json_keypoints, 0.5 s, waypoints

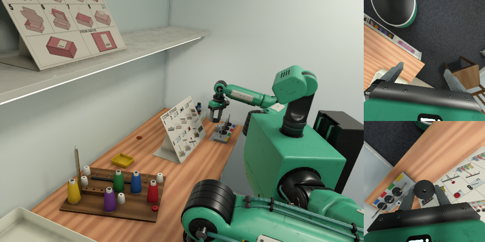R 158 -686 197, 1 1 -100, 86 52 2, 55. L 432 488 385, 0 0 -100, 0 100 0, 110. Base. Camera 516 779 881, -9 -90 -43, -99 6 8
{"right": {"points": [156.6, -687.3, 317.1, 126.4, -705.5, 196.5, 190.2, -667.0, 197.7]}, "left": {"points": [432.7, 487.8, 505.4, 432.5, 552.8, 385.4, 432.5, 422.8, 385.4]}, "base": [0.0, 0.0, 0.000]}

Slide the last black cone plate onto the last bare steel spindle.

{"right": {"points": [89.5, -761.4, 286.4, 62.9, -777.3, 166.1, 118.7, -744.6, 166.8]}, "left": {"points": [432.6, 487.6, 505.4, 432.4, 552.6, 385.4, 432.4, 422.6, 385.5]}, "base": [0.0, -0.1, 0.000]}
